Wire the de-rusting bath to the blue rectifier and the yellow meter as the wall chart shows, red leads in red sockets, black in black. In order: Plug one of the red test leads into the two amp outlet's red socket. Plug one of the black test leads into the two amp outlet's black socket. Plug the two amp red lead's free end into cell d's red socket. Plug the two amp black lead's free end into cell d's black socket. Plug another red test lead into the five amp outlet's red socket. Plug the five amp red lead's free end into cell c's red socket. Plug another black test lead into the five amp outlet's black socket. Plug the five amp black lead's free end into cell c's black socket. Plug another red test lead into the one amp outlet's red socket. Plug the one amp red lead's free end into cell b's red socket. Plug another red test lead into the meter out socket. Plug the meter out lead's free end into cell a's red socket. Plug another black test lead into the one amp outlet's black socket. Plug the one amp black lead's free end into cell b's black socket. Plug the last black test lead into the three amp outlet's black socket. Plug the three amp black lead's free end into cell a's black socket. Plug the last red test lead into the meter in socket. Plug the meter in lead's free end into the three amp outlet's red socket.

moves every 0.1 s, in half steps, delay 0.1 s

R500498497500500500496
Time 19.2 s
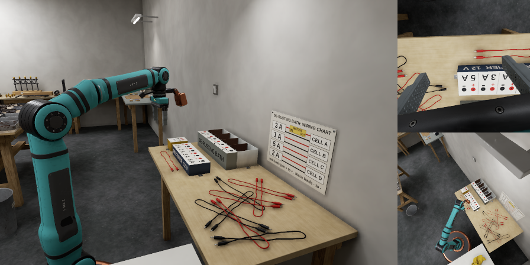C516 R451579550500600500447500585110

R513504490501492498500
R536512477502480497493
R563522461504466495500
R586532448502454494491
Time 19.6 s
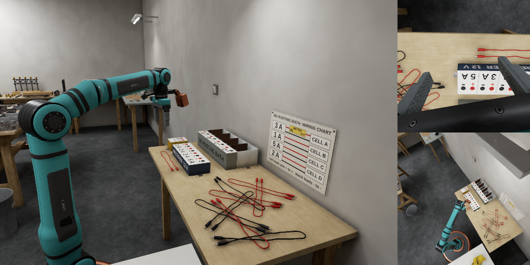C516 R455581548501600501441500580099

R603540438502444491500
R617544431501436488492
R625546427500432487500
R628548427498430486492
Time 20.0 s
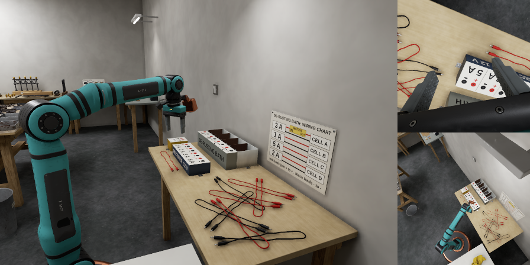C516 R478590535506600504412504548082

R628548427495430486500
R627548424494428485491
R627548424491428485500
R627548424489426484492
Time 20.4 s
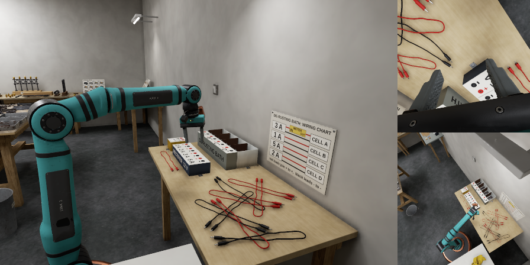C516 R499598523512599505401511509065

R628548427488426483500
R628548427487424485491
R626548426484424485500
R629548425482424484492
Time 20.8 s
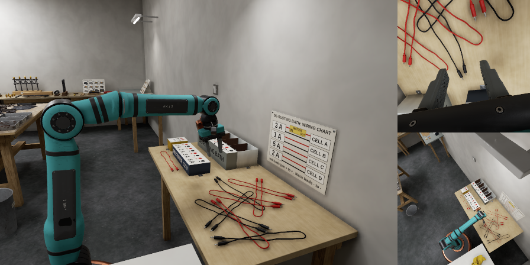C516 R526609508519598505413519455048

R626548426479424484500
R626546426478424483492
R625546427475424483500
R624544429475424483493
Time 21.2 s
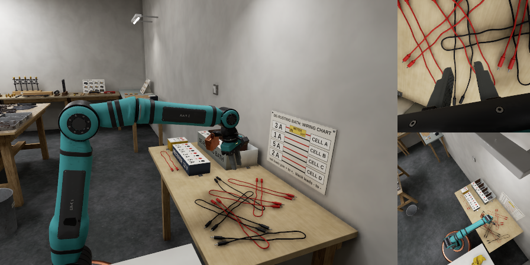C516 R547617496526597504442519421032

R621548432474426485500
R617554437473430486497
R604564447477442487500
R587574463482458491500
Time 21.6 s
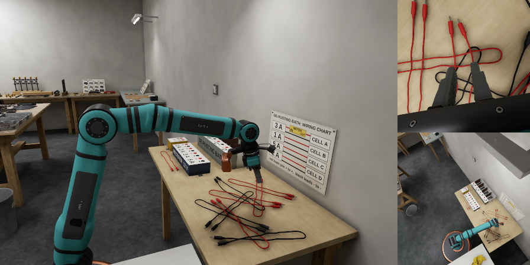C516 R569627483533594502487507401022

R562570479488476493500
R539558492494488495500
R518536499
R506516499
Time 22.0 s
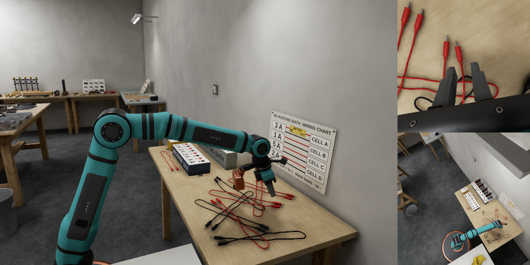C516 R581640479536593501503500400022

hold
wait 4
R496494502
hold
R496494502
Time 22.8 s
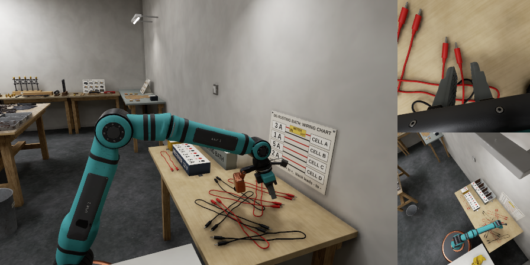C516 R581641479536593501503500400022

hold
R497496500
hold
R500502503
R507520511
R517542518
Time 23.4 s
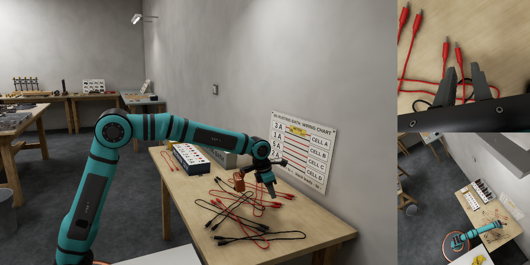C516 R581641480536593501503500400022

R522554517499502502500
R523556510
R519550505
R514540501
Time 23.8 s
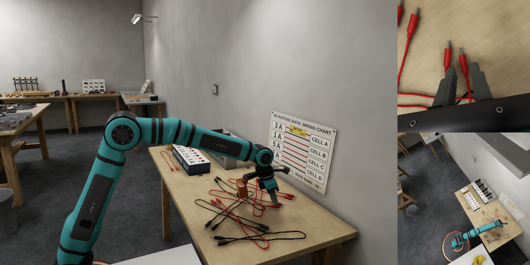C516 R586653482536593500502500400022

R507522501
hold
hold
R497496500500500497478
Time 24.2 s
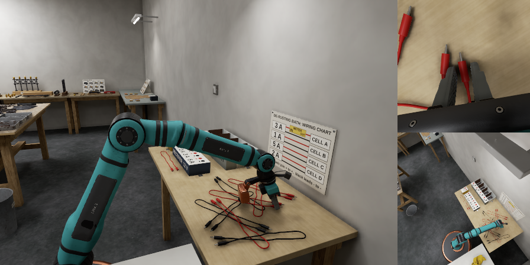C516 R587656482536593501502500400022

hold
hold
hold
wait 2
R497470500500502500500
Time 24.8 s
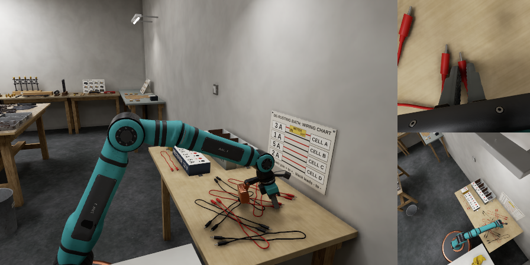C516 R587656482537593500502500400011

R499438502503506500500
R498396503509520495500
R499372504516534489500
R501352508524552486500
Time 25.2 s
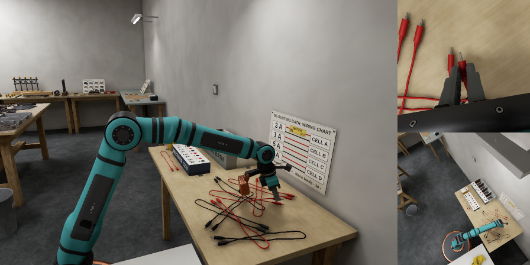C516 R588640482539592501490505401011

R503346510529564482500
R504346511536570480500
R503350510540570478500
R501350508543568477500
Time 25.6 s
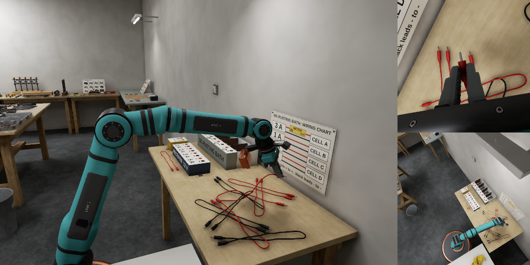C516 R588615484549587501456525414011

R504352508544568479500
R503352510547566478500
R503354510550566478500
R501354508553564478500
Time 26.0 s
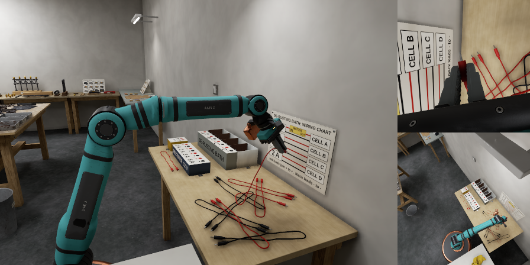C516 R589585486562579501429556458011

R502354507554562479500
R502354507557558479500
R502356507558558477500
R501356506560556478500
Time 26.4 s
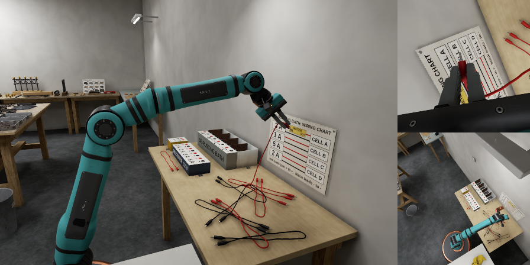C516 R590561487571571502429571504011

R501356506561554477500
R502358504563550478500
R502358504564548476500
R502360504567546476500
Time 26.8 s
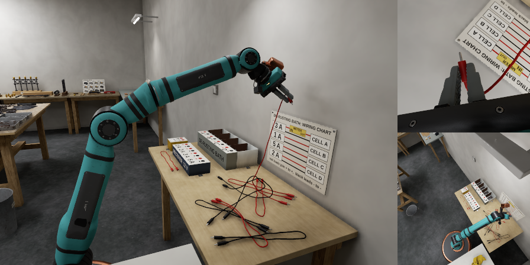C516 R591535488580560502449567554011

R500360503570544476500
R502360501571542474500
R502364501571538474500
R500374503565532475500
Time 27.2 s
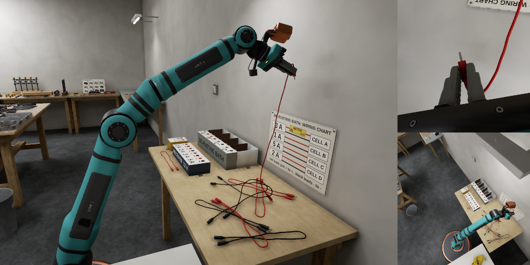C516 R591509488589546502478539590011

R500388503560528475500
R500412503548520481500
R500438503534514486500
R500466500517506491500
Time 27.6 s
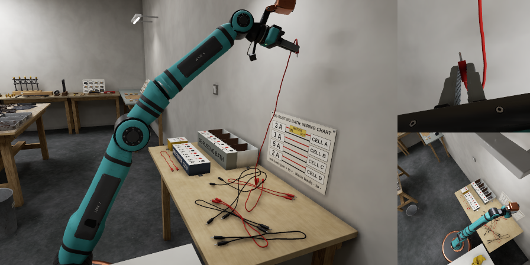C516 R592490488594534501497505600011

hold
hold
R497498500500500500500
hold
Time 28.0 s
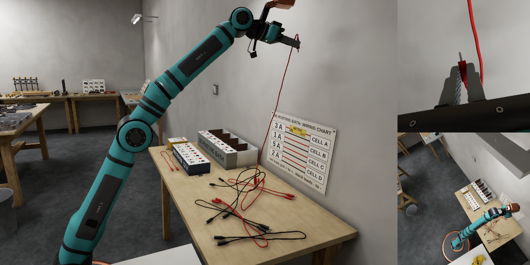C516 R592487488595531501499500600011

R496498502
hold
hold
hold
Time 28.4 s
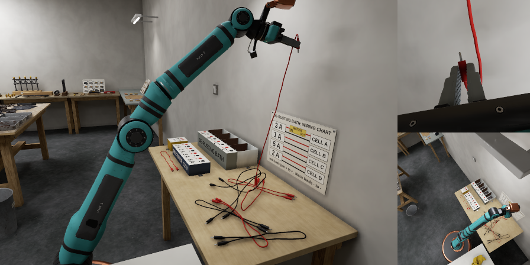C516 R592487488595531501499500600011

R494498501
hold
hold
hold
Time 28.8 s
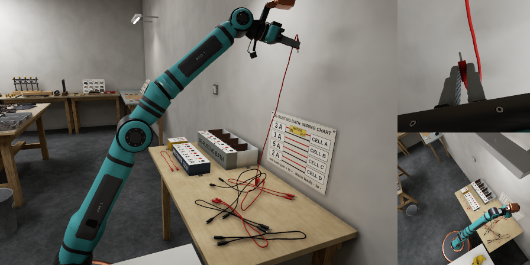C516 R592487488595531501499500600011

hold
hold
hold
hold
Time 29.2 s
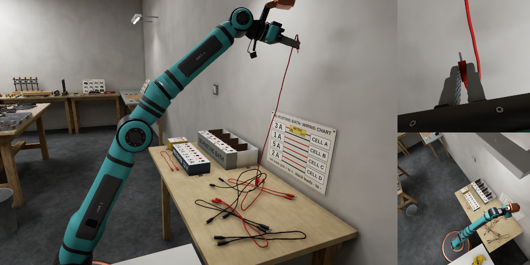C516 R592487488595531501499500600011

hold
hold
hold
R498524506499502502500
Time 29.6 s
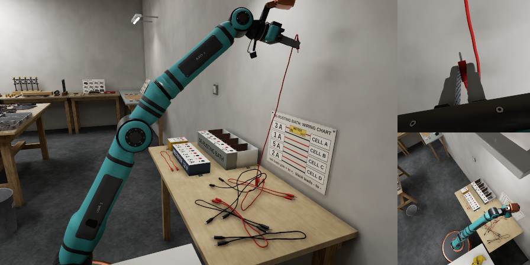C516 R592487488595531501499500600011

R499552512
R498580519
R496592522500500503500
R493602535
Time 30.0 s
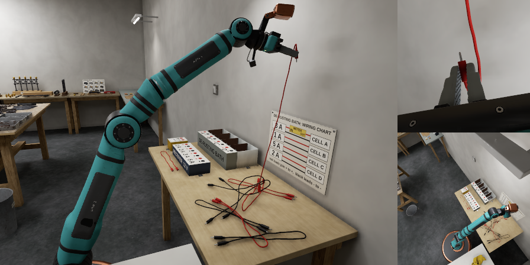C516 R592498491595531500500501600011

R486606547502498504500
R467602565504498505500
R450596580504498508500
R433588600503498512500
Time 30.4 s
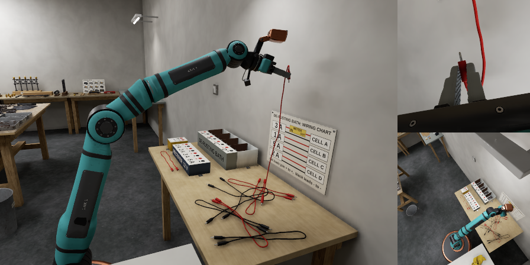C516 R588520502594534501499499600011

R424582611503498515500
R418576616503498515500
R418574616503498515500
R418574616503498512500
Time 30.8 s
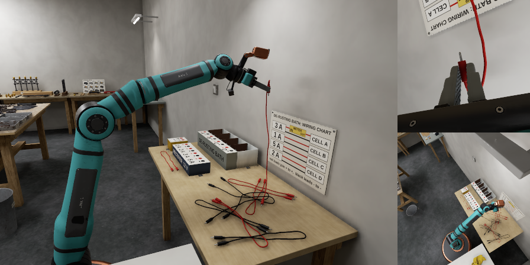C516 R575534521591541503498497600011

R418574616501498511500
R418574616500498510500
R420574616500500510500
R420574616501500508500
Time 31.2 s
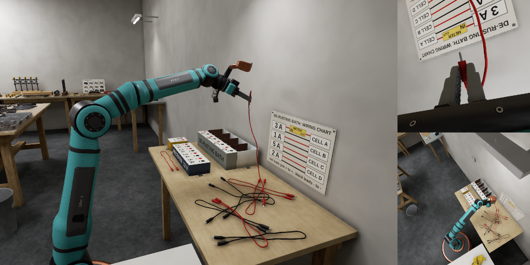C516 R559550545588548503498496600011

R419574614499500507500
R419574614
R420572613499500504500
R420572613499500504500
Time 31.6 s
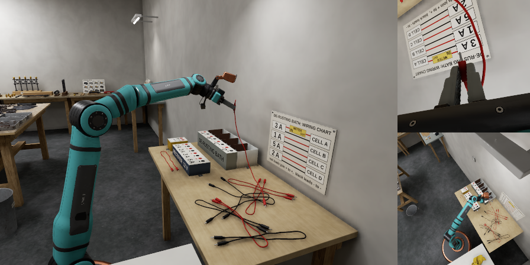C516 R545562565586551503499497600011

R420572613
R420574613499500502500
R419572611498502499500
R417572607500502497500
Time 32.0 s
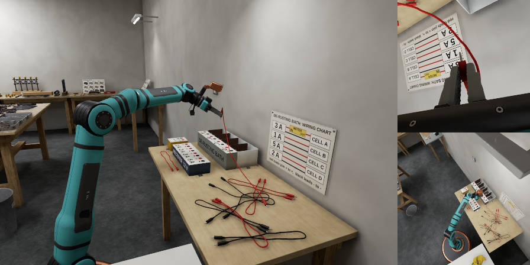C516 R531577587586552502499498600011

R412574604500502497500
R406576594498500496500
R400576587499500494500
R393578576498500493500
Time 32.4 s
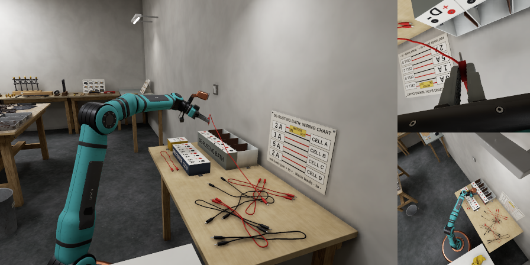C516 R514591606587549500500499600011

R390582567498498493500
R399588556498498493500
R414594542
R444602527500500497500
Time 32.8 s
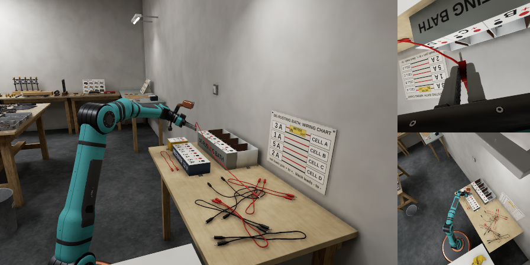C516 R492610620590544501499500600011

R469600514
R488582503
R496560499
R497532498
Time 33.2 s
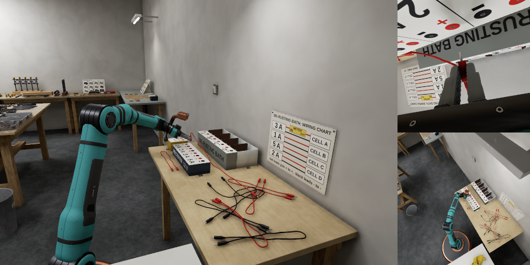C516 R488625622590544500500500600011

R498512499
R500500497
hold
hold
hold
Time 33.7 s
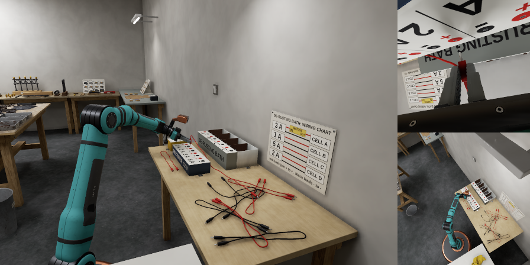C516 R488628622590544500500500600011

hold
R501496496
R502496494
R502496494
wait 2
